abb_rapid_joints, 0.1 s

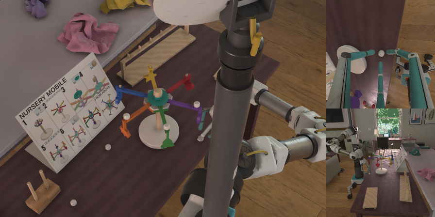R joints 122 132 -134 99 -99 60 7, 258 -572 38, 33 11 -94, -79 57 -21, 41, tips 0 -27 199, 23 13 199, -24 13 200. Torso joints 396. Base. Camera -153 409 1574, 32 -52 -79, -86 -51 -1
MoveAbsJ [122.0,132.1,-133.6,99.4,-99.4,60.3,6.6], vmax, fine, tool0;
g_MoveTo 41.4;
Set_thumb [0.0,-27.2,199.4];
Set_index [23.4,13.4,199.3];
Set_middle [-23.8,13.2,199.6];
Set_torso [395.6];
Set_base [0.0,0.0,0.0];

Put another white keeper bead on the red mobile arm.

MoveAbsJ [124.8,131.9,-137.1,97.4,-100.6,58.9,6.2], vmax, fine, tool0;
g_MoveTo 41.6;
Set_thumb [0.0,-27.8,199.5];
Set_index [23.7,13.5,199.3];
Set_middle [-24.2,13.3,199.7];
Set_torso [396.7];
Set_base [0.1,0.0,0.0];
